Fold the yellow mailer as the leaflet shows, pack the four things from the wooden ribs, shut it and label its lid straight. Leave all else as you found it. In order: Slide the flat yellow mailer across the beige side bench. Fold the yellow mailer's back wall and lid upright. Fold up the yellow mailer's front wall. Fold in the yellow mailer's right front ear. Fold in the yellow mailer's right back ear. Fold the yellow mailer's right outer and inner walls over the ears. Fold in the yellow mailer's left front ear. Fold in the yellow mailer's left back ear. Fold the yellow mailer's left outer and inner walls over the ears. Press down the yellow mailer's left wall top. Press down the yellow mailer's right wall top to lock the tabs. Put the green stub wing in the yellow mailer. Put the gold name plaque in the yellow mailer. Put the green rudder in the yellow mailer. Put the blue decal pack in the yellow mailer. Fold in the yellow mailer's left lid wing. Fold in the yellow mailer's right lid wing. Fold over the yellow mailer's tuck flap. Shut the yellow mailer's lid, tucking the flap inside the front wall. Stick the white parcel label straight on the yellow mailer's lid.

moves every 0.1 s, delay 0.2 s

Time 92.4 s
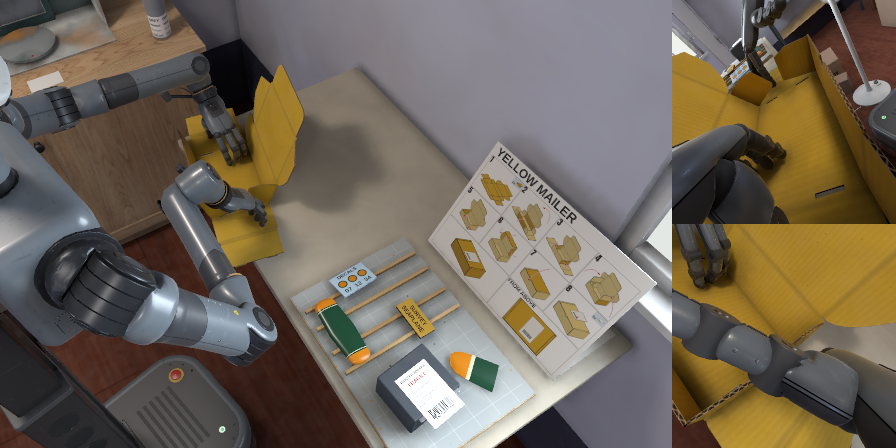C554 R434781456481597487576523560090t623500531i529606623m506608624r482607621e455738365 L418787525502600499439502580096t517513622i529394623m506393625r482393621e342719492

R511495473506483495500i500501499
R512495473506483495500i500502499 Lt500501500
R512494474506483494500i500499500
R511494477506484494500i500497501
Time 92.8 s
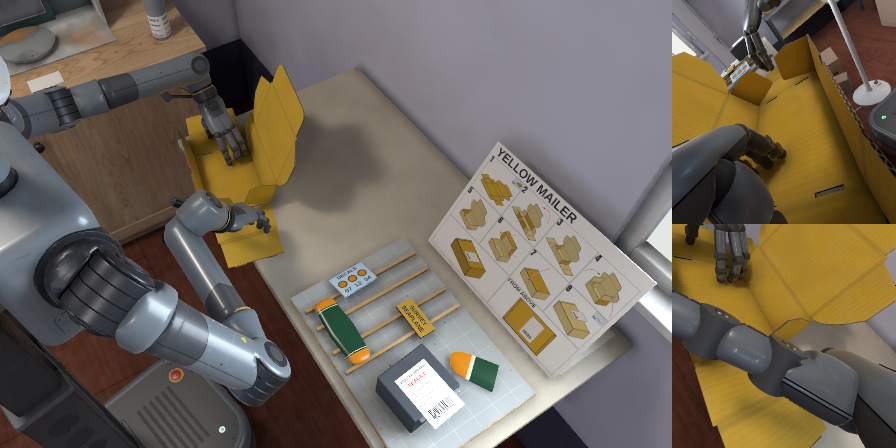C554 R439778443493600494559509580089t623500531i529605623m506608624r482607621e462733345 L418787525502600499439502580096t517512622i529394623m506393624r482393621e342719492

R507497486503490497500
Ri500498501
hold
Ri500500501
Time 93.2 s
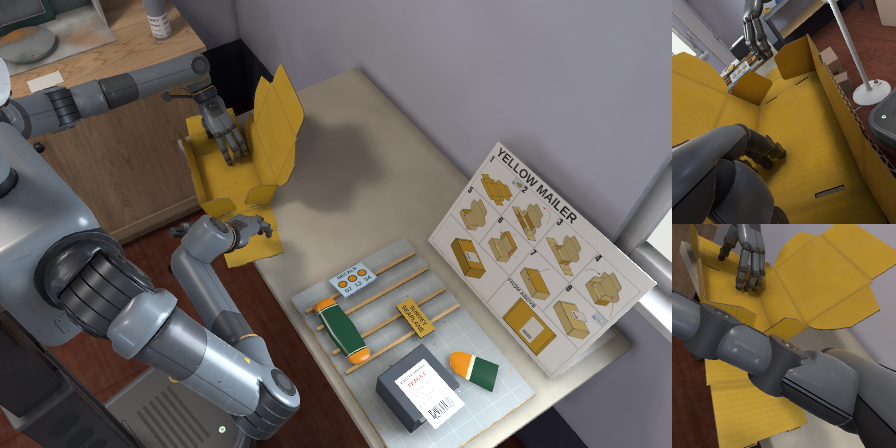C554 R442776435500600500543500590088t623500531i529602624m506608624r482607621e467725330 L418787525502600500439502579096t517513622i529394623m506393624r482393621e342719492

Ri500502499
Ri500504499
hold
R503501502
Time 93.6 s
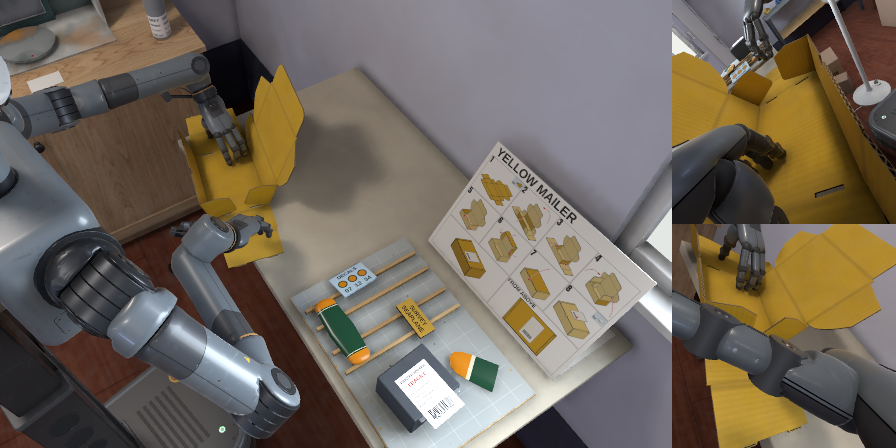C554 R442776435500600500544500590088t623500531i529602625m506608624r482607621e467725330 L418787525502600499439502580096t517513622i529394623m506393624r482393621e342719492

hold
hold
Lm500501501
hold
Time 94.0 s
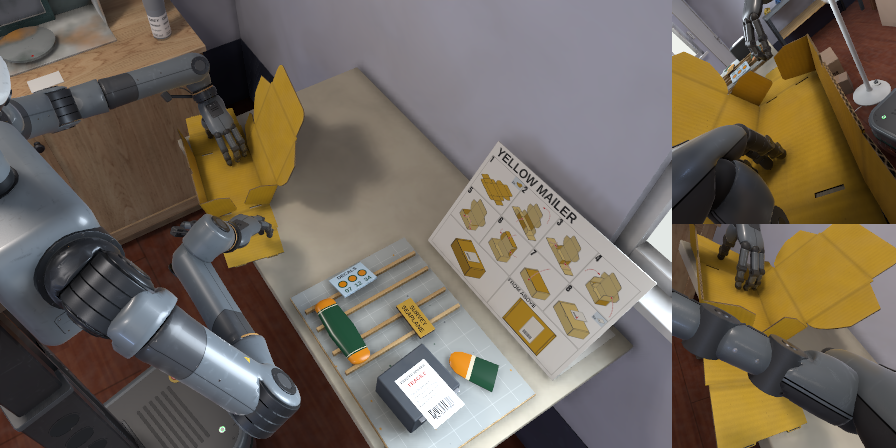C554 R442776435500600500544500590090t623500531i529605624m506608624r482607621e467724330 L418787525502600499439502579096t517513622i529394623m506393624r482393621e342719492

Rt500499505 Lm500501502
Rt491490532
Rt470482559 Lt500499500
Rt441481570
Rt415489557
Rt420500532
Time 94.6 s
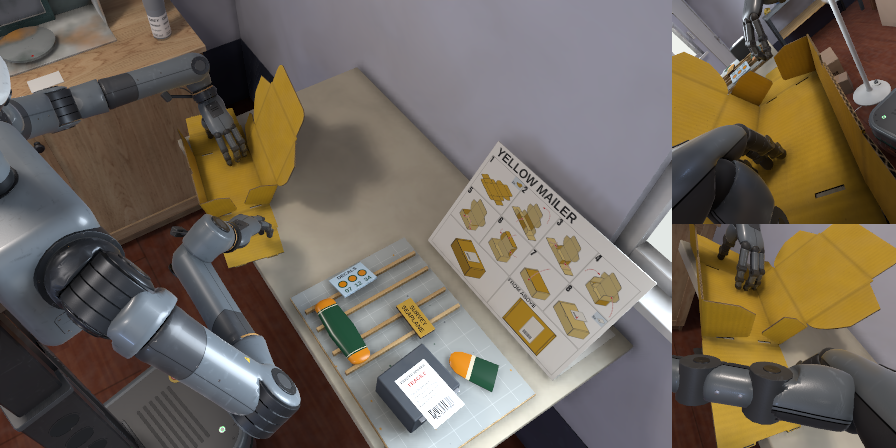C554 R442776435500600500544500590096t608491577i529605624m506608624r482607621e467724330 L418787525503600499439502580096t517513622i529394623m506393625r482393621e342719492

hold
hold
hold
R505502511500492500500
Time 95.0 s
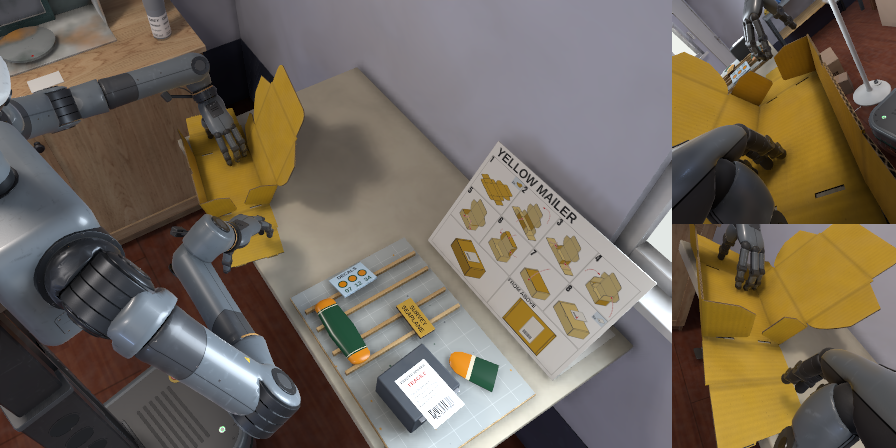C554 R442776435500600500544500590096t520486622i529605624m506608624r482607621e467724330 L418787525503600499439502580096t517513622i529394623m506393625r482393621e342719492

R509504520500484500500
R511505523499481500500e519484516
R510504523499481500500
R510504523499481501500
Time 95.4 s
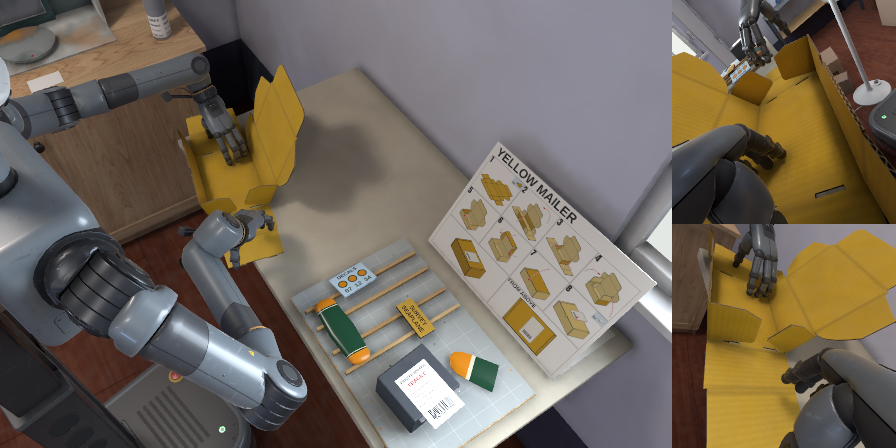C554 R444777440500600500530500596096t517487622i529605624m506608624r482607621e470722332 L418787525503600499439502579096t517512622i529394623m506393625r482393621e342719492

R510504523500481501500
R511504523500481500500 Lm500501501
R510506521499482500500
R507517516499487501500
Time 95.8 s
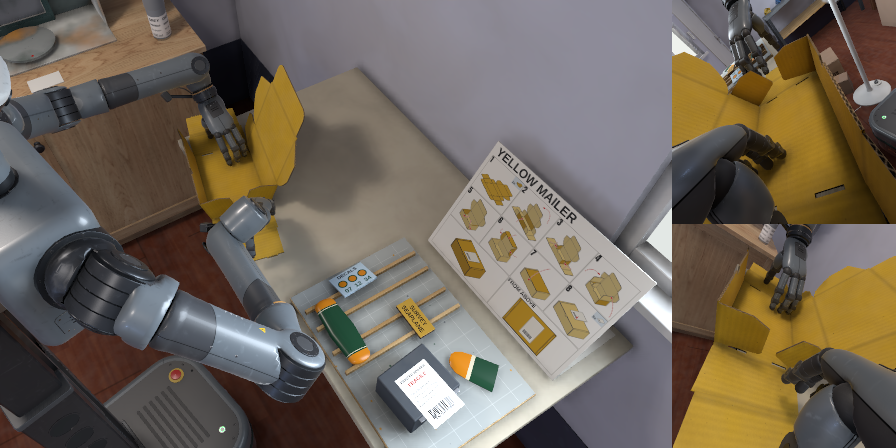C554 R448778449501600499501501600096t517487622i529605624m506608624r482607621e477716341 L418787525503600499439502579096t517512622i529394623m506393625r482393621e342720492

R504527509500493501500
R502528504
R502523501 Lt500501500
R502517499m500500501
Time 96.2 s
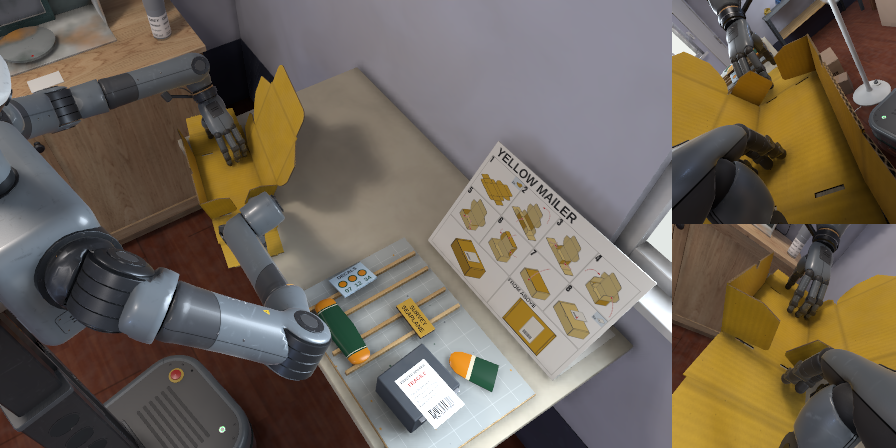C554 R451786455500600498484502599096t517487622i529605624m506608624r482607621e480713349 L418787525503600499439502580096t517512622i529394623m506393624r482393621e342720492

hold
R502515499m500501502
hold
Lm500500501
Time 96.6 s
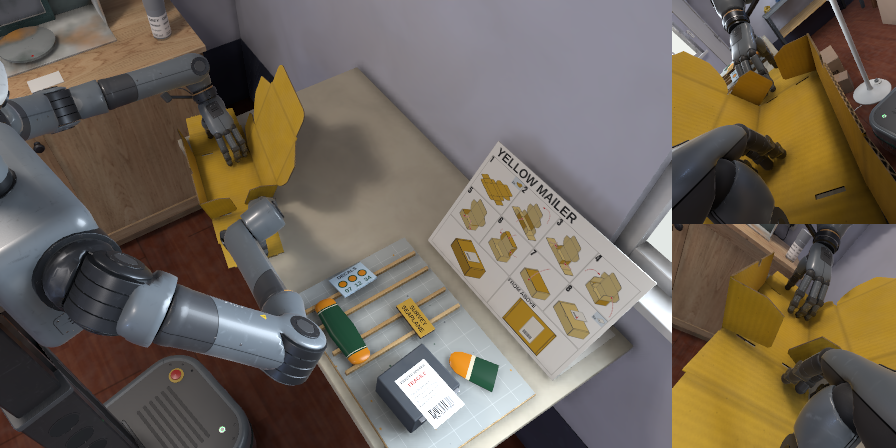C554 R450787455501600502484498599096t517487621i529605624m506606623r482607621e478716348 L419787525502600500439501579096t517514622i529394623m506393625r482393621e342719492

L501498501502501504500
Rm500503503 L502479503503502505500
Rt501502501 L502464506503502505500
Rm500504502 L498460509503499504500m500500499
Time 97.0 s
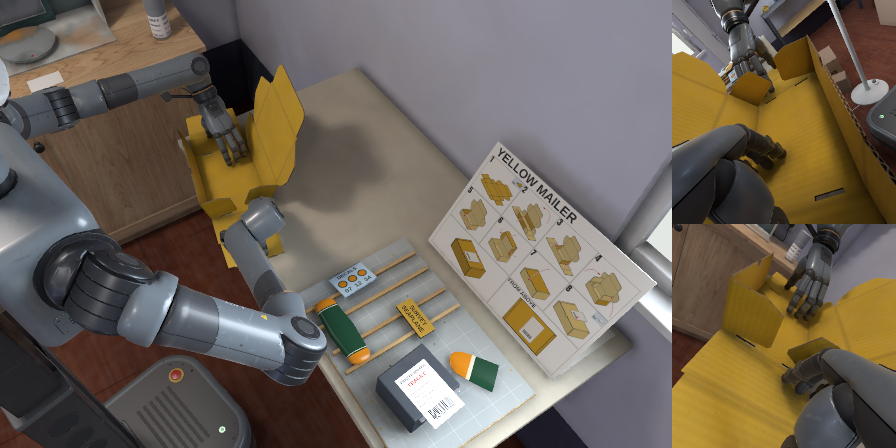C554 R450787456500600503484497599096t517486621i529605624m506605624r482607621e478716348 L418786525501600500439500580096t517513622i529394623m506393625r482393621e341719492

Rt501503501m500505501 L492470511502493504500
L487482513501486504500
Rt501503501m500505501 L485488513501482504500
L485489512501482504500
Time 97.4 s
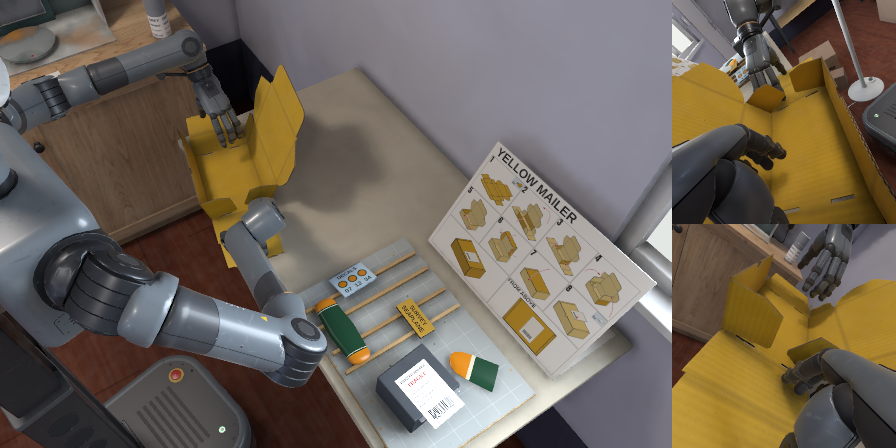C554 R450787455500600504484497599096t517487622i529605624m506605625r482607621e478716347 L416770528494600505435492576096t517513622i529394623m506393625r482393621e337715495

Rt501504501m500506500 L487489511501482504500
L487489510501482505500
Rm500506500 L487489510501481504500
Rt501504501m500506500 L487490510501481504500
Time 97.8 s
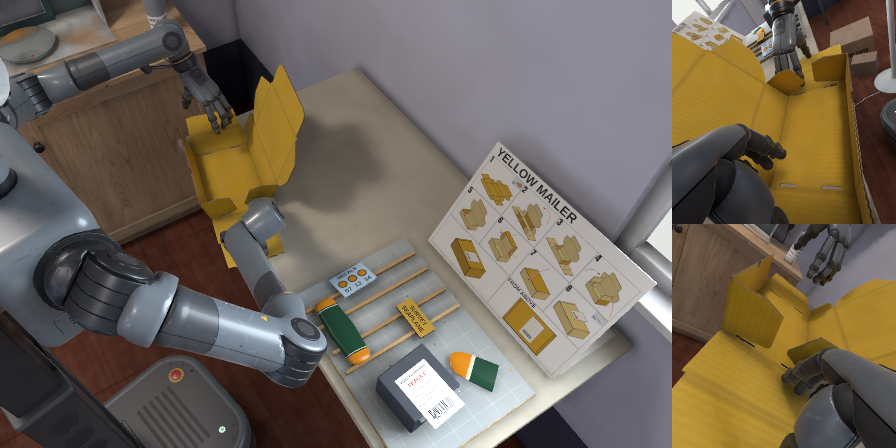C554 R451787455500600504484497599096t517487622i529605624m506606625r482607621e478716347 L408764532487599505417486555096t517513622i529394623m506393624r482393621e327713495

Rt501505501 L488490511501482504500e483490500
Rm500507500 L489490510501482504500
L490489510501482504500
L490489510501482504500
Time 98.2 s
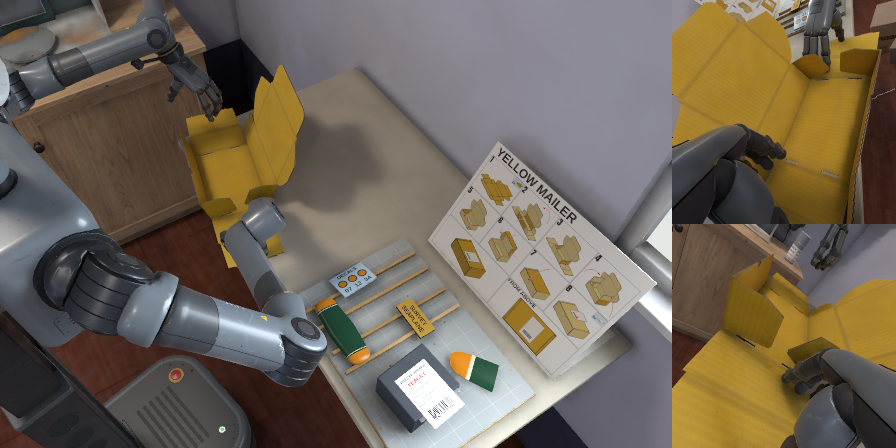C554 R451787455500600503484497599096t517488622i529605624m506606625r482607621e478716347 L402758536480598503406480529096t517513622i529394623m506393624r482393621e319710494

Rm500506500 L494491511501483504500
L499493513501484504500
L508495517501486504500
L517498521501489503500
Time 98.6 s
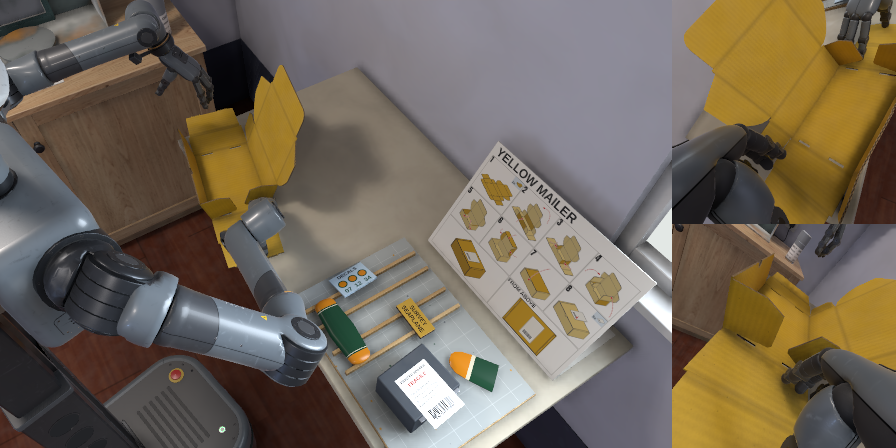C554 R451787455501600503484498599096t517488622i529605624m506607625r482607621e478715348 L398752539474597499403474502096t517513622i529394623m506393624r482393621e314706494

L528501526500493502500
L537504530500496501500
Rt500503500m500506500 L543506532500497501500
L546507533500498501500
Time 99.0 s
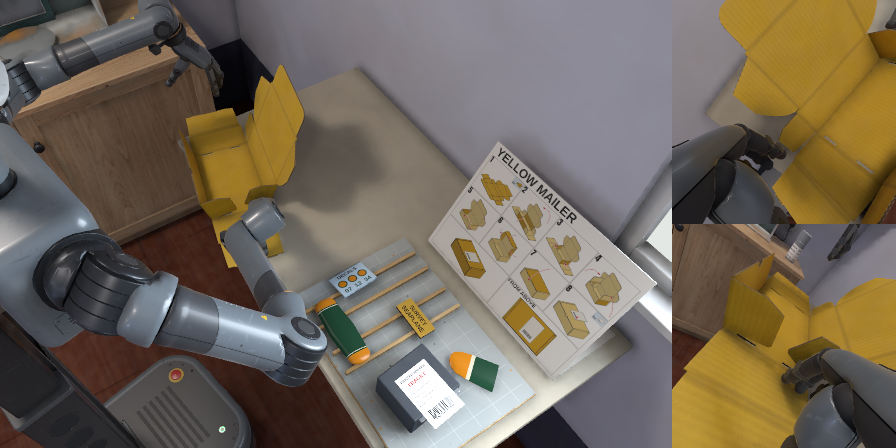C554 R451787455501600503484498599096t517489622i529605624m506607625r482607621e478715348 L406751547471596496405470488096t517513622i529394623m506393624r482393621e323706497

L550506530
L552506523
L547504506
Rt500504501 L537503487
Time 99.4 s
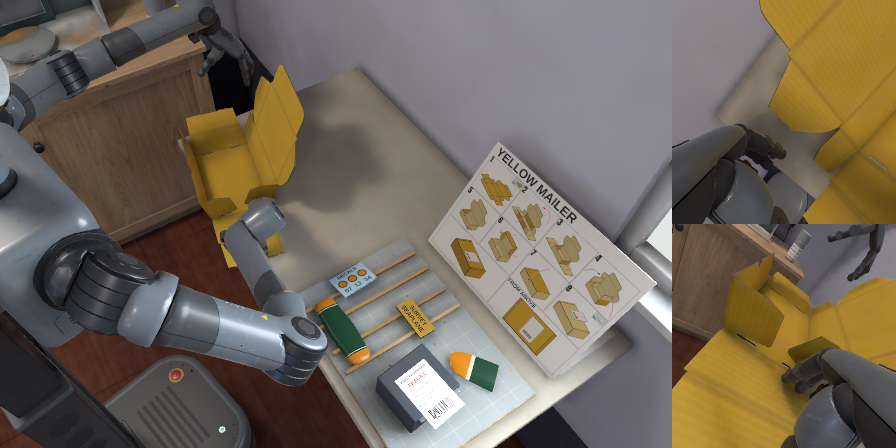C554 R451787455501600502484498599096t517488621i529605624m506608624r482607621e478715348 L426752558470595494406469485096t517513622i529394623m506393624r482393621e350703500

L520500477501500500500
Rm500505500 L502497475
L488493481
L480492488
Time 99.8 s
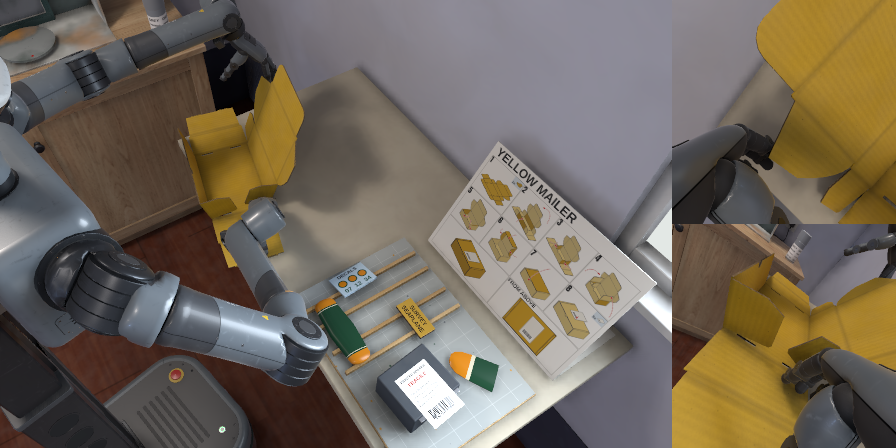C554 R451787455500600502484498599096t517488621i529605624m506608624r482607621e478715348 L438751551469595496406469485096t517513622i529394623m506393624r482393621e362701498

L477493493
L477497495
L477499495
L478499495e473499500
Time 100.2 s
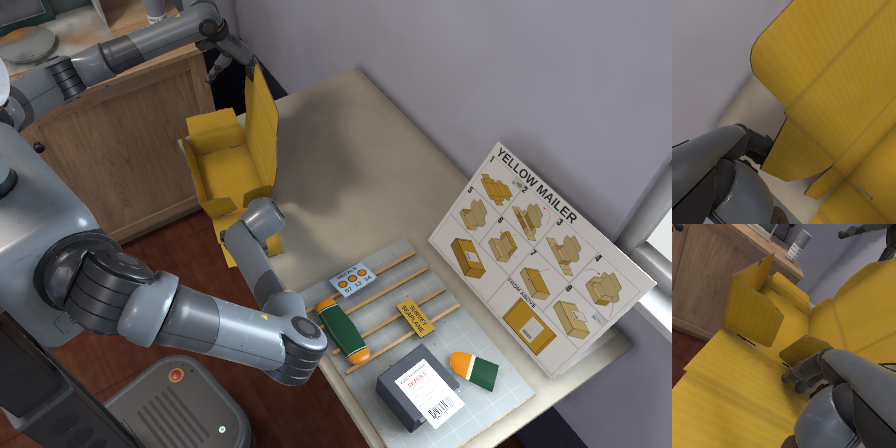C554 R451787455500600502484498599096t517488621i529605624m506607624r482607621e478716348 L429747545470595496406470485096t517513622i529394623m506393624r482393621e348706499

L478498495
L479498495
L486500498
L495502501
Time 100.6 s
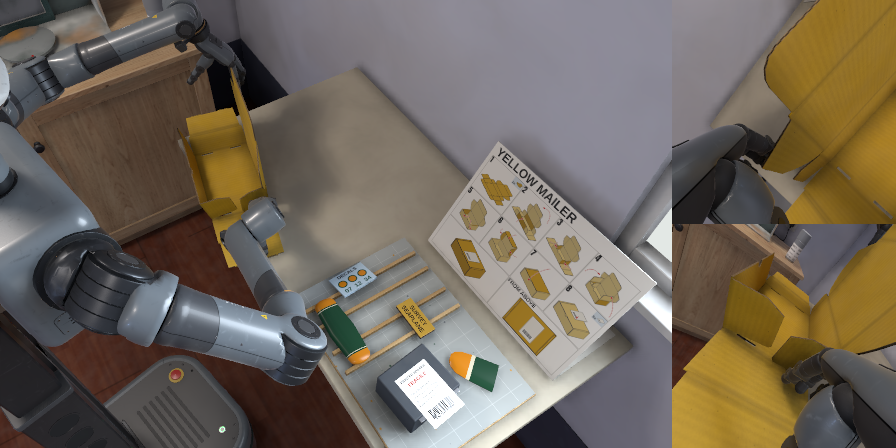C554 R451787455500600502484498599096t517488621i529605624m506607624r482607621e478715348 L418745541470595496406470485096t517513622i529394623m506393624r482393621e335706499

hold
Li500502501
Rm500504501 L502502503
Rt501503501 Li500503501
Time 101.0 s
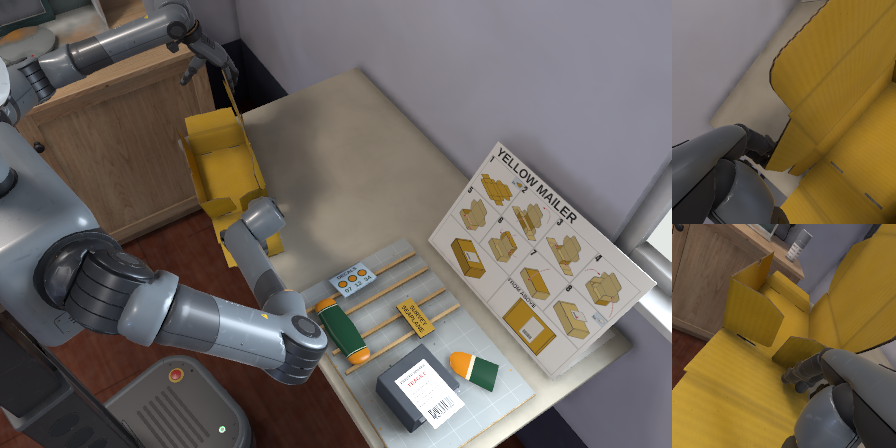C554 R451787455500600502484498599096t516488621i529605624m506608624r482607621e478715348 L415745541470595496406470485096t517513622i529392623m506393624r482393621e331706499

Rt502503501
Rm500503501
hold
hold
Rt502504501
hold
hold
Li500503501
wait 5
Rm500503501 Li500503500
Rt503503501 Li500504501
Rm500502501 Li500504501
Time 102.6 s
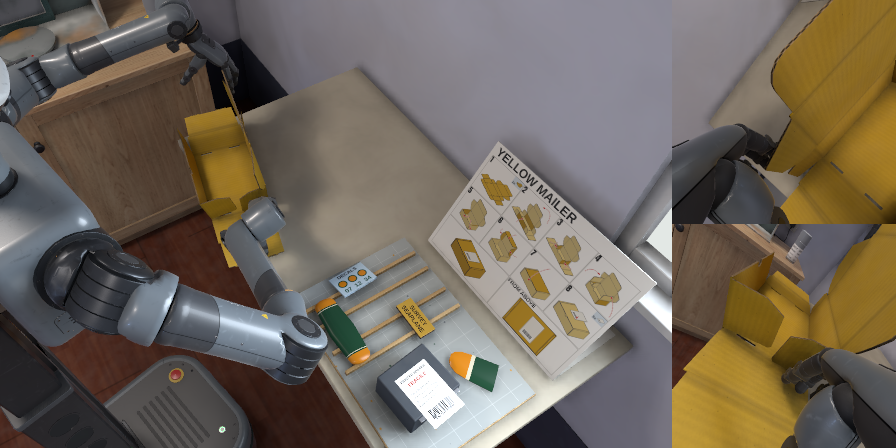C554 R451787455500600502483498599096t517488622i529605624m506608624r482607621e478715348 L415745541470595495406470485096t517513622i529394623m506393624r482393621e331706499

Li499505502
Li499507502
Li499508502
Li499508502
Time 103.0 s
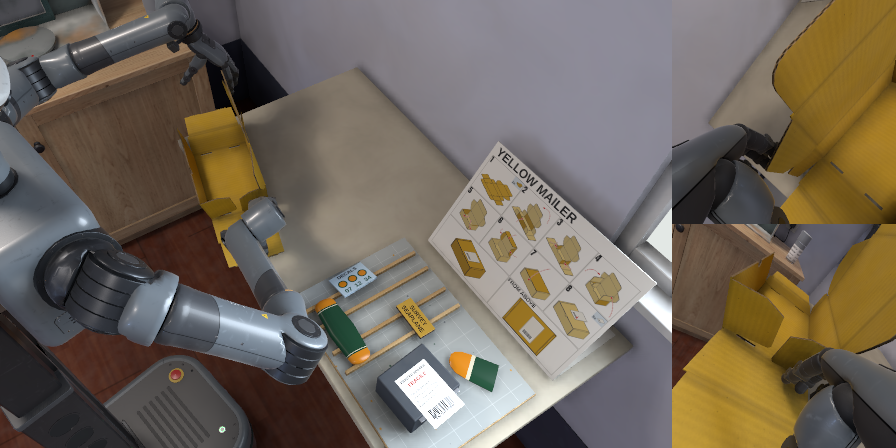C554 R451787456500600503483497599096t517488622i529605624m506607625r482607621e478715348 L415745541470595495406469485096t517513622i529395624m506393624r482393621e331706499

Li499509502
Li499508502
Li499507502
hold
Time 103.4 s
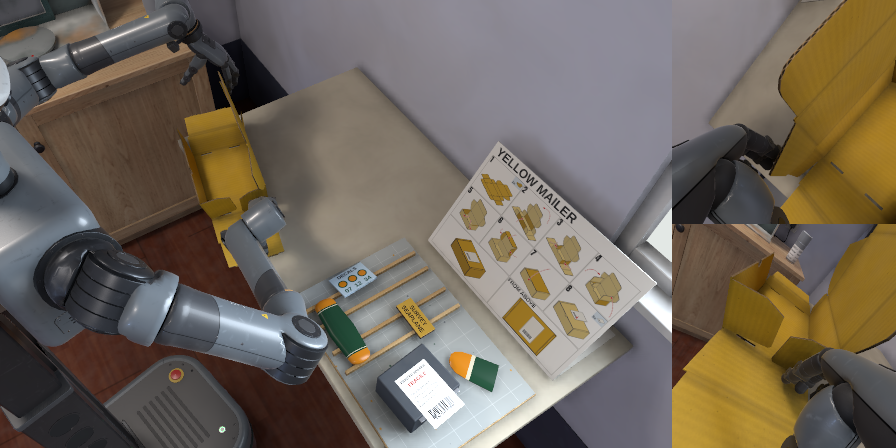C554 R451787455500600503483498599096t517488622i529605624m506607625r482607621e478715348 L415745541470595495406470485096t517513622i528401625m506393624r482393621e331706499

Li500504501
Li500502500
Li500500499
hold
Li500499500
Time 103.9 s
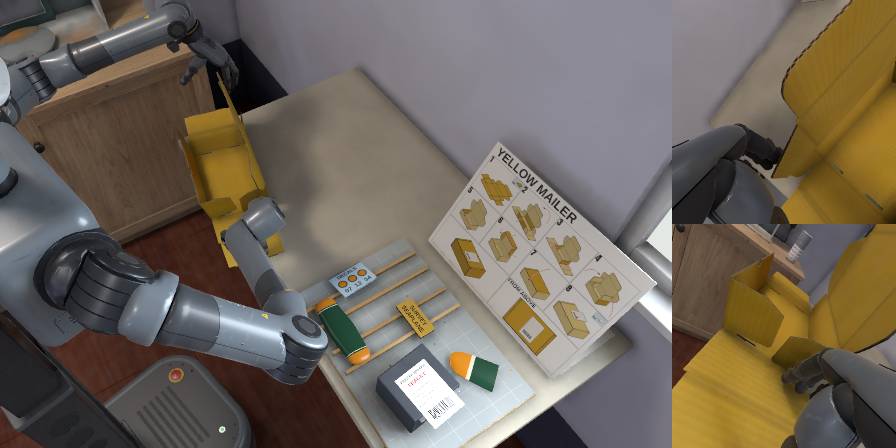C554 R451787455500600503483498599096t517489622i529605624m506607625r482607621e478715348 L415745541470595495406470485096t517513622i528403626m506393624r482393621e331706499

Li500501500
Li500503501
hold
hold
